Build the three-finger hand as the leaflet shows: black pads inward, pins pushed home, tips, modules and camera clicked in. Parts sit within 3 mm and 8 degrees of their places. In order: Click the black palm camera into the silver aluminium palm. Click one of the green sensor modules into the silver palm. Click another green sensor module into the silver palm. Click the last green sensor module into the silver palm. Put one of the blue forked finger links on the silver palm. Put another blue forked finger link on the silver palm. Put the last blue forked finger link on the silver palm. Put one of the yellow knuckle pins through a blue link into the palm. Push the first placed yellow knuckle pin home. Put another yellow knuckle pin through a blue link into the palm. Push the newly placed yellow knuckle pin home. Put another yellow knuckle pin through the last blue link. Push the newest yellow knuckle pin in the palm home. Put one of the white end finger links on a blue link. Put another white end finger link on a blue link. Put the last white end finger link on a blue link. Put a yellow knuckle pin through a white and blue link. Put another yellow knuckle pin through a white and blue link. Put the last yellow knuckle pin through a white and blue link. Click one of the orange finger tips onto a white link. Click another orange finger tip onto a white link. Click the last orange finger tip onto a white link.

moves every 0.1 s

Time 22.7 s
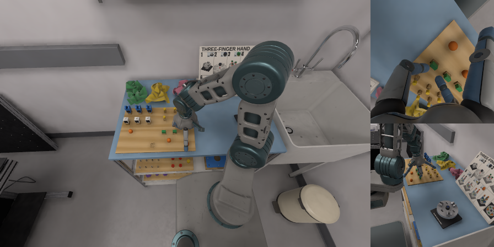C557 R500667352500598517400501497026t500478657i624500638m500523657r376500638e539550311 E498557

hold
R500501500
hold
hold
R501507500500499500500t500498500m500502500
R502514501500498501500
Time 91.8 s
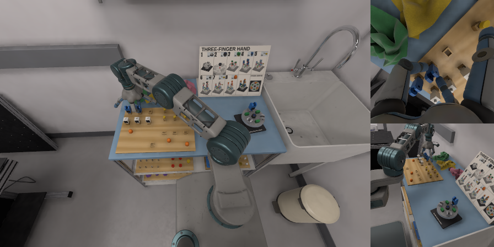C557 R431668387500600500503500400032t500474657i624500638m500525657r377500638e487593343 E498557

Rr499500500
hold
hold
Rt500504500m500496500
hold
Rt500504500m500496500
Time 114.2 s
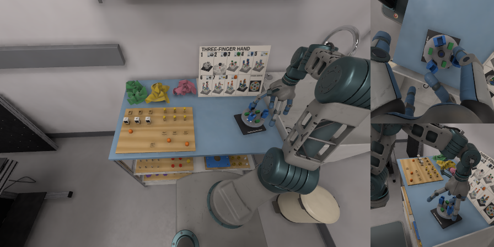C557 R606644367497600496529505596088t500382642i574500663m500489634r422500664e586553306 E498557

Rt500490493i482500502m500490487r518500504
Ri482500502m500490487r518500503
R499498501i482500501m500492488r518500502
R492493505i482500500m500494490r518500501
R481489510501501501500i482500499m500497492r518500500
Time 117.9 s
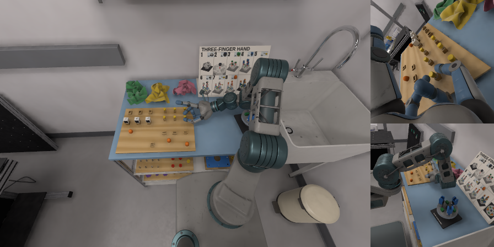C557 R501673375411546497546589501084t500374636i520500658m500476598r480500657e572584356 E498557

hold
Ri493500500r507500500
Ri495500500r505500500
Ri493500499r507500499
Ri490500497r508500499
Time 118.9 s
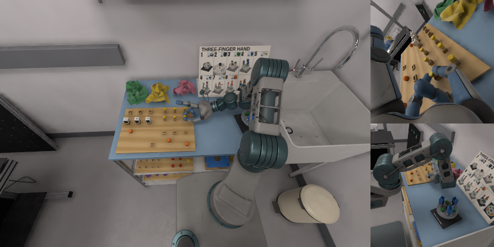C557 R501673375411546497546589501084t500374636i513500659m500476598r485500660e572584356 E498557

hold
R500492500
R501483500
R505477498
R513476495
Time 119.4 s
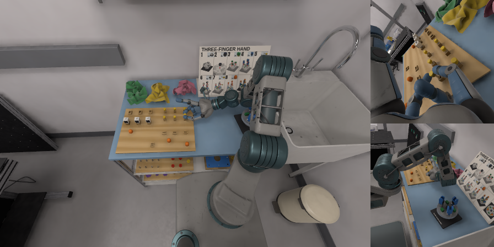C557 R502667375411546497546589502084t500374636i514500659m500476598r486500660e573580353 E498557

R528478489503500500500
R542482484507499499500
R551487480517496497500
R554492478526493495500
R555494477532490494500
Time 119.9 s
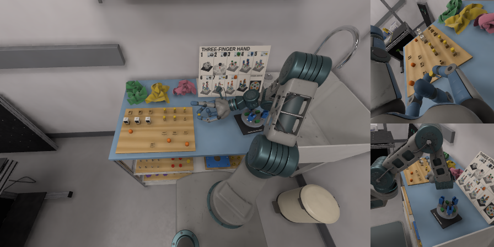C557 R523659367413549504549584524084t500374636i514500659m500476598r486500660e587569337 E498557

R556496477534488493500
R556497477534488492500
R557498478532489490500e530492451
R557498479530491487500
R557498479527493485500
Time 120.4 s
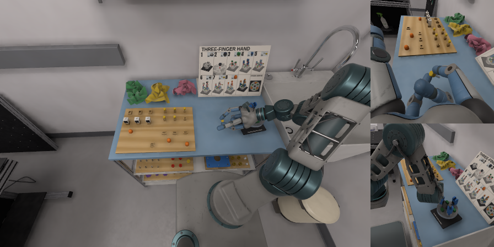C557 R553657356420556520551545573084t500374636i514500659m500476598r486500660e603563312 E498557

R555500480524496481500
R556500482521498478500
R556500484518499476500
R557502487515499475500
R556504492512497476500
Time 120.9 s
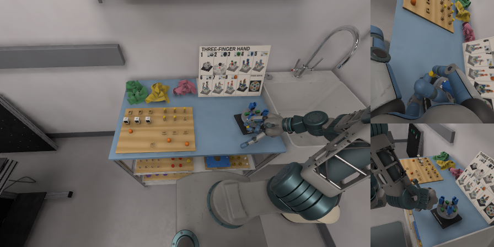C557 R583658347444572541554494584084t500374636i514500659m500476598r486500660e604555287 E498557

R553505497510496479500
R543507508506497485500
R530509516503498492500
R516509520501499497500
R506507517
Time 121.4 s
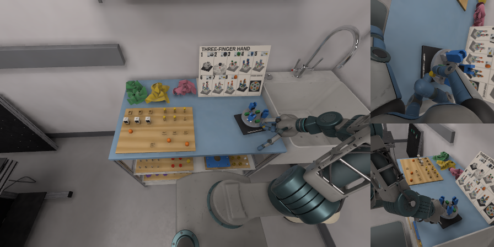C557 R603662351458578547546474585084t500374636i514500659m500476598r486500660e608557286 E498557

R501504510
hold
hold
hold
hold
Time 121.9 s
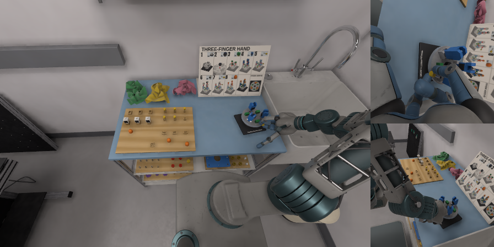C557 R604663354459578547546473585084t500374636i514500659m500476598r486500660e608557289 E498557

R499500500500500499500
R499499499500499499500
R498499500500498499500
R500500502
R501500504
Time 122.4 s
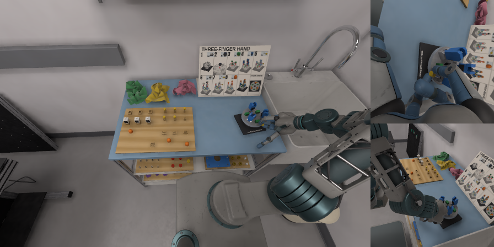C557 R603663354459579546544473586084t500374636i514500659m500476598r486500660e608557289 E498557

R501500504
R501500504
R501500504
R501500504
R500500500i497500497r504500497
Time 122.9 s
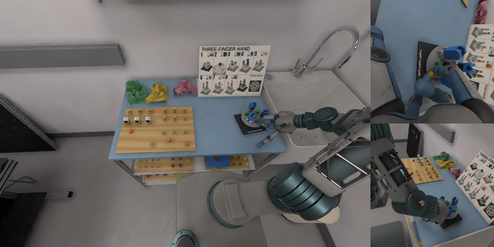C557 R604663356459579546544473586084t500374636i513500659m500476598r485500660e608558290 E498557

hold
Rr505500496
Ri493500496r508500495
Ri491500495r511500494
Ri489500495r513500494
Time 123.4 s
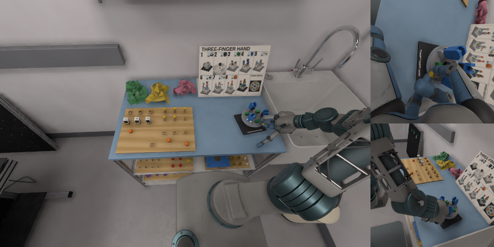C557 R604663355459579546544473586084t500374636i514500658m500476598r486500658e608557290 E498557

R499500499501500500500
R498500496
R498500494502501500500i496500499r504500499
Ri493500499r506500499
Ri491500498r508500498
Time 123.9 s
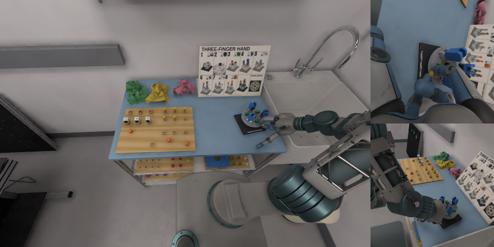C557 R603663354459578548545471584084t500374636i514500659m500476598r485500659e608557288 E498557

Ri490500497r511500496
Ri488500494r513500493
hold
R500500499
R501500499500499500500
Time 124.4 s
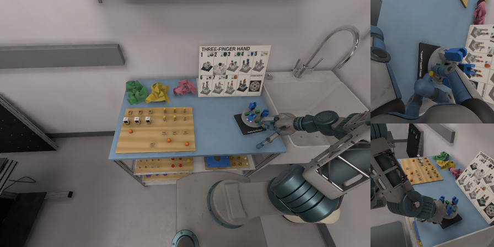C557 R603663354459578548545471585084t500374636i514500659m500476598r486500659e608557288 E498557

R501500500
R502500502
R501500504
R501500504
R501500505
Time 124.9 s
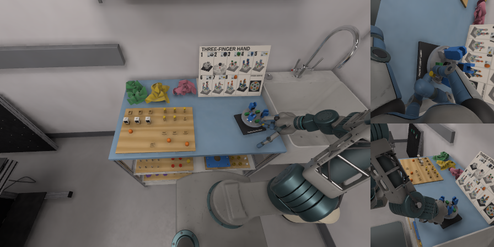C557 R604663355459578548544471585084t500374636i514500659m500476598r486500659e609558289 E498557

R501500505
R501500503
R500500500i497500497r505500497
Rr507500496
Ri497500497r508500495
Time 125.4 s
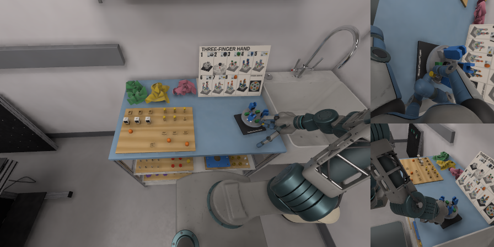C557 R604663356459578548544471585084t500374636i515500658m500476598r486500659e609558290 E498557

Ri494500496r510500494
Ri491500495r511500494
Ri488500494r513500494
R500500499
R499501496501501499500
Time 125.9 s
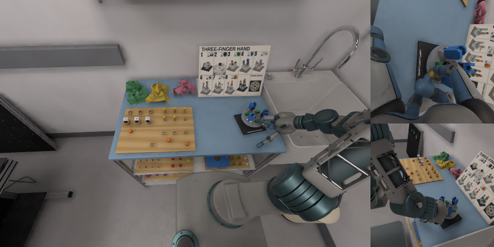C557 R604663355459578548544471585084t500374636i515500658m500476598r487500658e609558289 E498557

R498501494
hold
R499500499
hold
hold
hold
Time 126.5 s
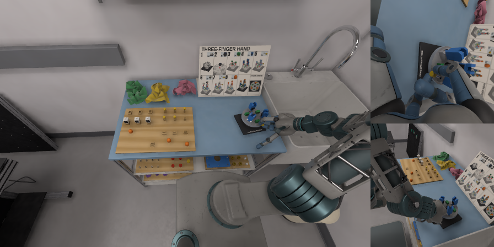C557 R603663354460577549545470584084t500374636i515500658m500476598r487500658e608557288 E498557

hold
R500500499501501501500
R500500500
R501500501
R501500504
R501500504
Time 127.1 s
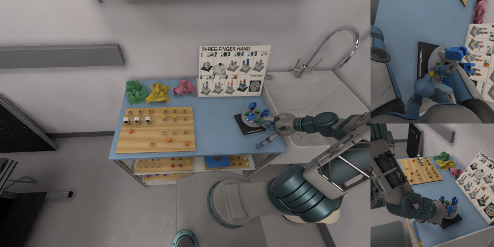C557 R603663355460577550546470584084t500374636i515500658m500476598r487500658e609558288 E498557

R502500504
R502500505
R501500504
R500500500i496500500r502500499
Ri493500499
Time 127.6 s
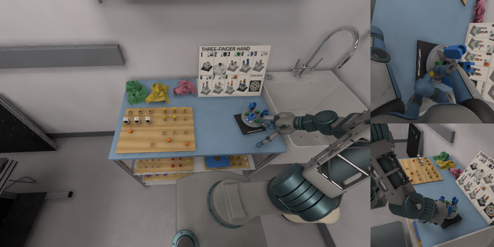C557 R604663356460577550545470584084t500374636i515500658m500476598r487500658e609558289 E498557

Ri493500500r504500498
Ri491500498r507500497
Ri489500496r510500495
Ri489500494r513500494
hold
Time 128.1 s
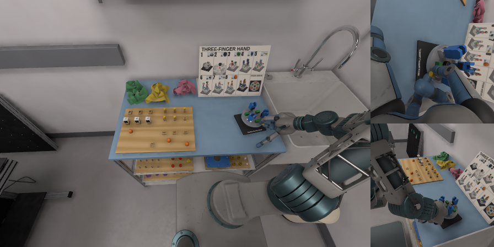C557 R604663356460577550545469584084t500374636i513500660m500476598r485500659e609558289 E498557

R499500499499501500500
R498499497499502500500
R498499497499502500500
hold
hold
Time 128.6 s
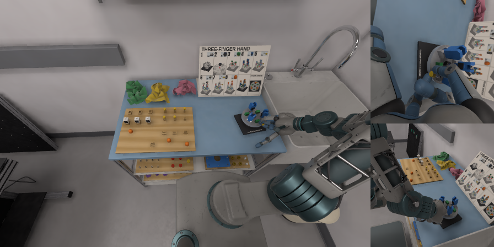C557 R603663355461577550547470583084t500374636i513500659m500476598r486500659e608557288 E498557

hold
R499500499500499500500
R499501498500498500500
hold
R500500501500499500500
R501499504
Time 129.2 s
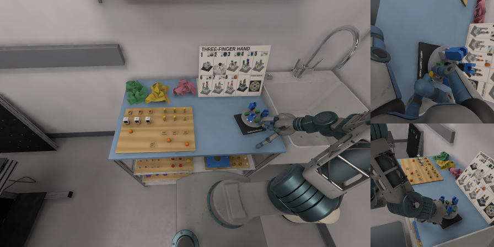C557 R603663354460577549546471584084t500374636i513500659m500476598r486500659e608557289 E498557

R501500505
R502500505
R502500504
R500500500i498500497r505500498
R499500499r508500496
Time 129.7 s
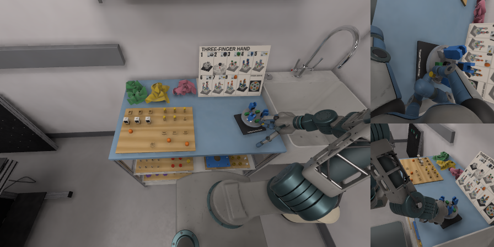C557 R604663356459577549545471584084t500374636i513500659m500476598r485500659e609558290 E498557

Ri499500498r510500495
Ri494500496r512500493
Ri491500495r513500493
Ri487500494r514500493
R500500500
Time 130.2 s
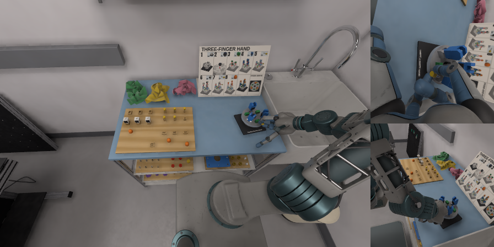C557 R603663355460577549546471584084t500374636i516500658m500476598r488500657e608558289 E498557

R501500499500497500500
R502500498500495501500i493500499r501500500
R503500497501494501500i492500498
R503500497501494501500i491500498
Ri489500496r504500498
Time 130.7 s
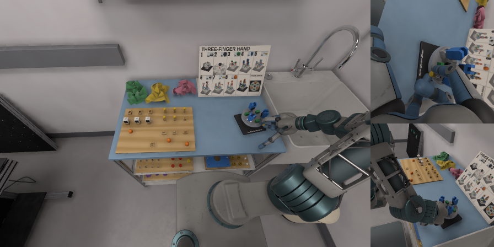C557 R604663354455576546539470587084t500374636i514500659m500476598r485500659e611559290 E498557

Ri488500494r508500496
Ri488500493r512500494
R500500500
hold
Ri499500498r507500497
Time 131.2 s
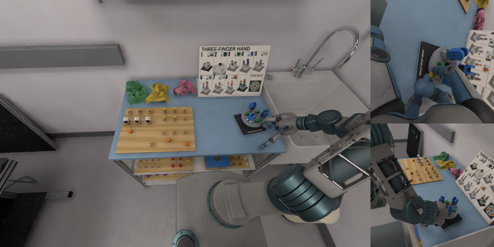C557 R604663354454576546538470588084t500374636i512500658m500476598r485500659e611559290 E498557

R498499501499502499500r510500495
Ri498500497r513500493
R498500502i494500496r515500492
R501500503i490500495r514500493
R501500504i487500495
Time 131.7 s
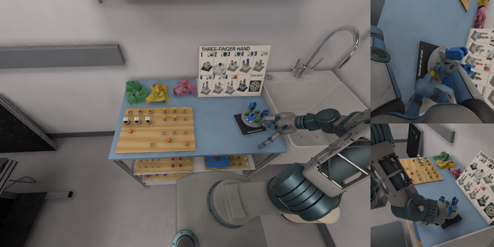C557 R604663355456577546540471587084t500374636i517500659m500476598r490500657e610559290 E498557

R500500504
R500500505
Ri491500497r498500501
Ri489500496r497500501
R499500500i488500496
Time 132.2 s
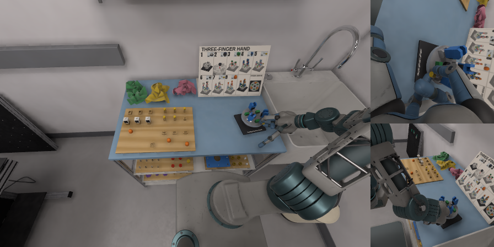C557 R604663356456577546539471587084t500374636i513500658m500476598r484500659e610559291 E498557

Ri488500495r502500499
Ri489500495r508500497
R500500500r513500495
hold
hold
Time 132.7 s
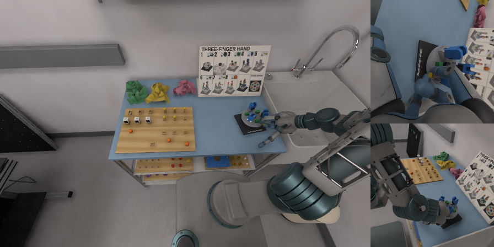C557 R604663356456577546539471587084t500374636i510500658m500476598r483500660e610559291 E498557

Rt500509508i507500500r493500500
Rt500524518
Rt500525517i507500500
Rt500529516i507500500r498500498
Rt500530512i507500500r504500498
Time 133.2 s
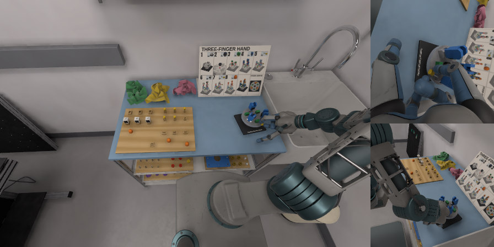C557 R604663356456577546540471587053t500405656i517500657m500476598r477500659e610559291 E498557

Rt500531509i507500499r505500498
Rt500532506i507500499
Rt500531503i507500499
Rt500526500i508500500
Rt500519498i510500501r501500500
